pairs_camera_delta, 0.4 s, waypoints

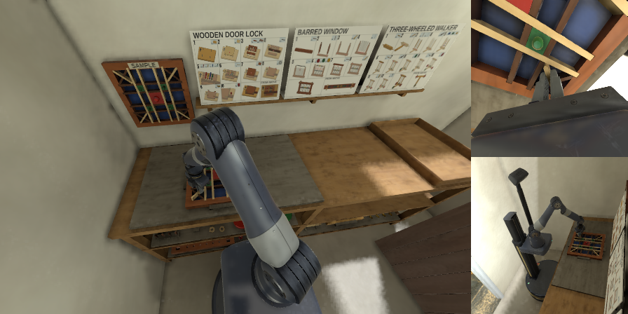R -179 167 799, -1 73 69, 80 41 -43, 7. Base. Head -8 48. Camera 769, 0 -67 -74

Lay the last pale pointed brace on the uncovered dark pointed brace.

position x=-1 y=+6 z=+3 rotation rx=+2.8 ry=-0.5 rz=+0.5 grip=-7 | base forward=+0 left=+0 turn_left=+0.0
